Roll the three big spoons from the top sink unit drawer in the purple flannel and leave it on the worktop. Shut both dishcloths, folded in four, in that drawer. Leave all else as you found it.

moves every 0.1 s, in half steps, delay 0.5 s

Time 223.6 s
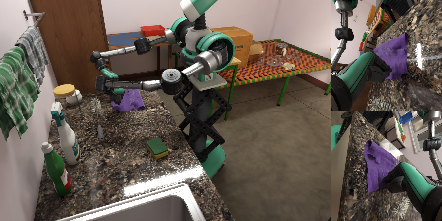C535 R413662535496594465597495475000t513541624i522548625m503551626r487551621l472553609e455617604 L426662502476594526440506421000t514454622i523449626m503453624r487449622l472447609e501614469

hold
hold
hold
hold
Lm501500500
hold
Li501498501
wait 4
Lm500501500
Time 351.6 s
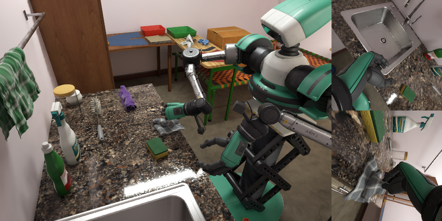C535 R497658460473561575405494470000t514535625i521550626m501551625r488547622l472549609e528605514 L523623364433557547516449584040t515481625i521426625m504425625r487425621l473423609e637604335

R505512489506500501500
hold
R500502500500500500500
hold
hold
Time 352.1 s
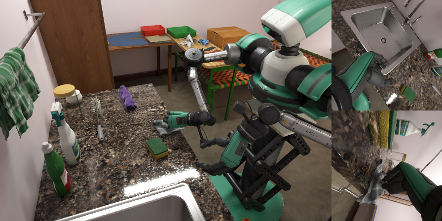C535 R500663455471552580405493470000t514535625i522550626m501551625r488547622l472549609e528602501 L523623364433557547516449584040t515481625i521426625m504425625r487425621l473423609e637604335

hold
R501502498
R503506495
R504508493
R504506493
R502504496
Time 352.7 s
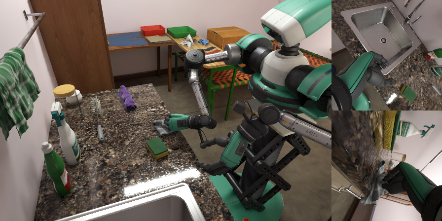C535 R500664454471550581405493470000t514535625i522550626m501551625r488547622l472549609e529602498 L523623364433557547516449584040t515481625i521426625m504425625r487425621l473423609e637604335

hold
R500500500
hold
Rt506541479
Rt504529487i498489495m503495497r499507501l499506501
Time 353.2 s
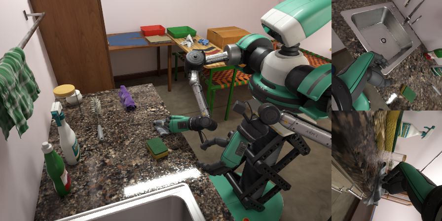C535 R500666453471550581405493470000t514535625i522550626m501551625r488547622l472549609e529603496 L523623364433557547516449584040t515481625i521426625m504425625r487425621l473423609e637604335

Rt501504497i500508500m502511500r499516501l498516501
Rt500485500i500522500m501521500r499525500l499523500
Rt500481500i500521500m501519500r500519500l501521499
Rt500480501i500520499m501516500r501509499l502512499
Rt500492500i500508499m501507500r501506499l502506499
Ri500502500m500503500
Rt500501500i500499500
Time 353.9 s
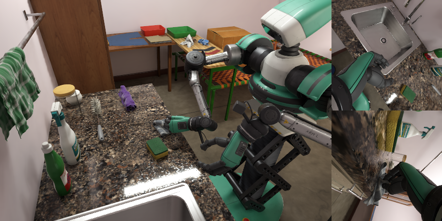C535 R500666453471550581405493470002t515538624i521554626m503556625r487557623l471559611e529604496 L523623364433557547516449584040t515481625i521426625m504425625r487425621l473423609e637604335

Rl500501500
hold
hold
hold
hold
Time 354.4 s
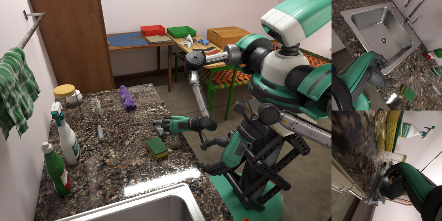C535 R500666453471550581405493470041t515519624i521575625m504575625r487574621l473576609e529604496 L523623364433557547516449584040t515481625i521426625m504425625r487425621l473423609e637604335

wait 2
R504490488495500497500t500498500i500502500m500502500r500502500l500502500
R507482477488500496500
R508476475485500495500m500501500
R508476479481500493500
R505472487476500490500e494470521
R501470494470500489500e493458532
R499466497468500488500e493464541
R502466496468500488500
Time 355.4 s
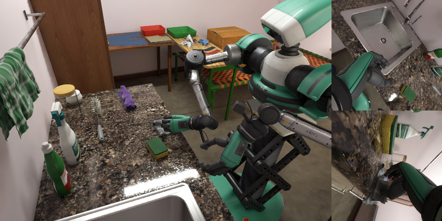C535 R501664449472555579405494470043t515518624i521576625m504576625r487576621l472578609e529603496 L523623364433557547516449584040t515481625i521426625m504425625r487425621l473423609e637604335

R500468500468500488500
R496470507468500488500
R493472514468500488500
R493474519470500489500
R493474519471500487500
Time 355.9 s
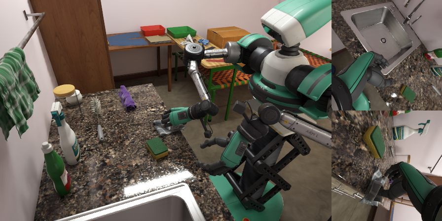C535 R502657446477575562404495471043t515518624i521576625m504576625r487577621l472579609e528596503 L523623364433557547516449584040t515481625i521426625m504425625r487425621l473423609e637604335

R493476519469500487500
R493476519468500488500
R493476519470500489500
R495484513481500493500
hold
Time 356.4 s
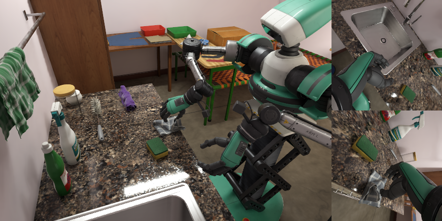C535 R501650448486591538404496473043t515518624i521576625m504576625r487577621l473579609e527594519 L523623364433557547516449584040t515481625i521426625m504425625r487425621l473423609e637604335

hold
hold
hold
hold
R499498502
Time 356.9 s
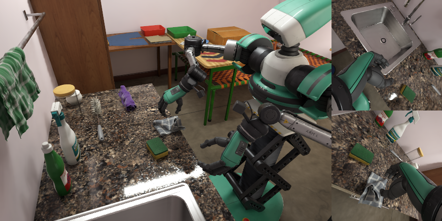C535 R500645451494599516404498473043t515518624i521576625m504576625r487577621l472579609e531595536 L523623364433557547516449584040t515481625i521426625m504425625r487425621l473423609e637604335

hold
hold
R500500500
hold
R501502503t500503500i500498500m500497500r500498500l500497500
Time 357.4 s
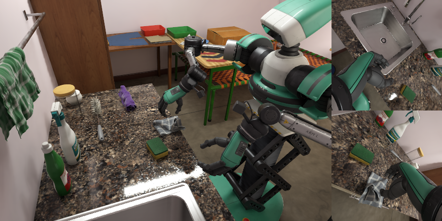C535 R500645451494598516404498473043t515518624i521576625m504576625r487577621l472579609e531595536 L523623364433557547516449584040t515481625i521426625m504425625r487425621l473423609e637604335

R504508513494494499500t500505500m500499500r500496500l500496500
R507514526490488497500t501517497i500492499m500496499
R508516533488484496500t500501500i500500501m500499500
R510516534488484496500t501511498i500494499m500495499
R510516534488484496500t500493501i500501500m500499500
R508518533488484496500
R506516532488484496500
R507518530488484496500
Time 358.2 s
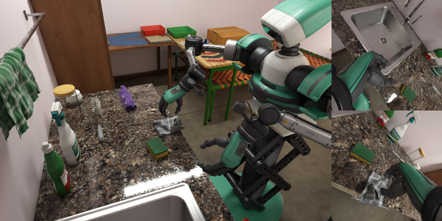C535 R500647454494599513405498469035t515523624i521573625m504574625r487573621l472575609e533596541 L523623364433557547516449584040t515481625i521426625m504425625r487425621l473423609e637604335

R508524524493490496500
R508530515496496498500
R508532511
R507532508
R504520506
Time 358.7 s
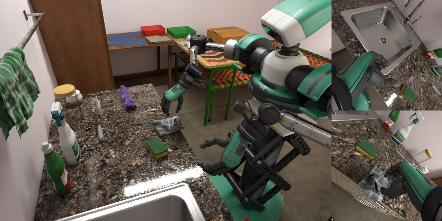C535 R502651462495600502410497456034t515523624i521572625m504572625r487573621l472575609e542599557 L523623364433557547516449584040t515481625i521426625m504425625r487425621l473423609e637604335

hold
hold
R500500500
hold
R501504498
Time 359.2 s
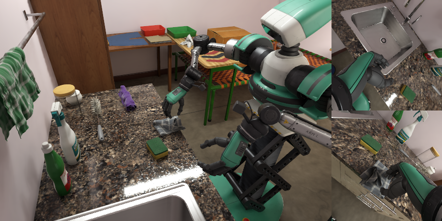C535 R504658466497600498413496451035t515522624i521572625m504572625r487573621l472575609e547602562 L523623364433557547516449584040t515481625i521426625m504425625r487425621l473423609e637604335

R501508498
R501512498
R501512498
R501510498
R501510498
R501512498501500498500
R501512498
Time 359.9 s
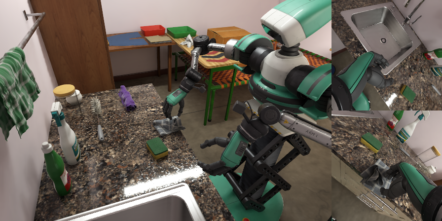C535 R505661466497600498413496452035t515522624i521572625m504572625r487573621l472575609e547602562 L523623364433557547516449584040t515481625i521426625m504425625r487425621l473423609e637604335

R501512498
R501510498
R501508498
hold
hold
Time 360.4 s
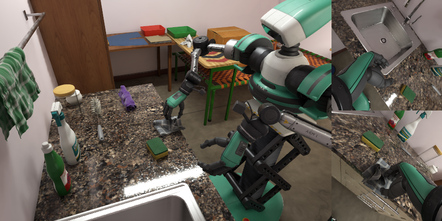C535 R505664466497600498413497452035t515522624i521572625m504572625r487573621l472575609e547603561 L523623364433557547516449584040t515481625i521426625m504425625r487425621l473423609e637604335

hold
Rt500505500i500497500m500496500r500496500l500495500
hold
Rm500496500r500496500l500495500
Rt500503500i500497500m500496500r500496500l500495500
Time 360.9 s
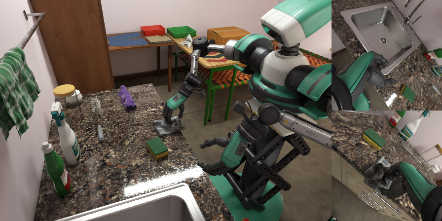C535 R505666465497600498413497452035t515522624i521572625m504572625r487573621l472575609e546604561 L523623364433557547516449584040t515481625i521426625m504425625r487425621l473423609e637604335

Rt500503500i500497500m500496500r500496500l500495500
Rt500503500m500496500r500496500l500495500
Rt500503500i500497500m500496500r500496500l500495500
Rt500504500i500497500m500496500r500496500l500495500
Rm500496500r500496500l500495500
Rt499504500i500497500m500496500r500496500l500495500
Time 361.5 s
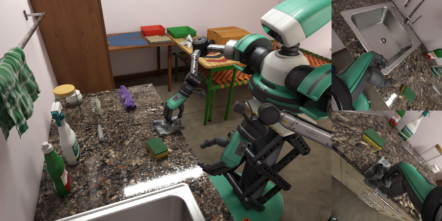C535 R505666465497600498413497452025t515527624i521568625m504567625r487567621l472568609e546604561 L523623364433557547516449584040t515481625i521426625m504425625r487425621l473423609e637604335

Rt499504500i500497500m500496500r500496500l500495500
Rt500504500i500497500m500496500r500496500l500495500
Rt500504500i500497500m500496500r500496500l501494500
Rt500504500i500497500m500496500r500496500l501494500
Rt500504500i500497500m500495500r500496500l500494500
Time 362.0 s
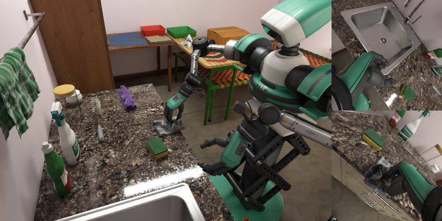C535 R505666465497600498413497452015t516532624i521564625m504560625r487561621l472560609e546604561 L523623364433557547516449584040t515481625i521426625m504425625r487425621l473423609e637604335

Rt500504500i500496500m500495500r500495500l500496500
Rt500504500m500495500r500495500
Rt500504500i500496500m500495500r500495500
Rt500505500i500496500m500495500r500495500
Rt500507499i500495500
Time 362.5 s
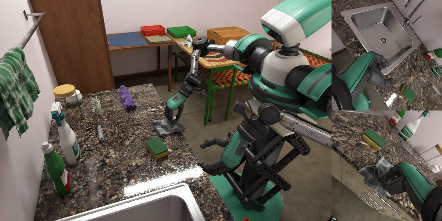C535 R505666465497600498413497452004t515537624i521559625m504555625r487555621l473552609e546604561 L523623364433557547516449584040t515481625i521426625m504425625r487425621l473423609e637604335

Ri500495500
Rt500503499i500494499
Ri500492498
Rt500510497i499494498m501495498
Rt502526489i498487494m501492495
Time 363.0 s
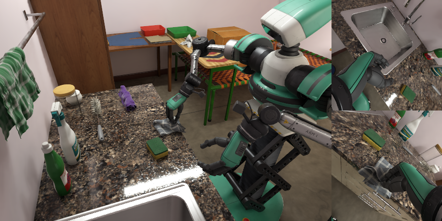C535 R505666465497600498413497452000t515539626i521555626m504550627r487548622l472549609e546604561 L523623364433557547516449584040t515481625i521426625m504425625r487425621l473423609e637604335

Rt504539480i498481491m502488493
Rt505542476i498478489m502487492
Ri499477489
Rm503490494
Rt506532481
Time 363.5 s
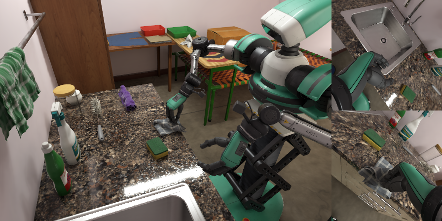C535 R505666465497600498413497452000t515538626i522552626m504549627r487547621l472549609e546604561 L523623364433557547516449584040t515481625i521426625m504425625r487425621l473423609e637604335

Rt506529482
Rt506529482
hold
hold
R496492498501496498500
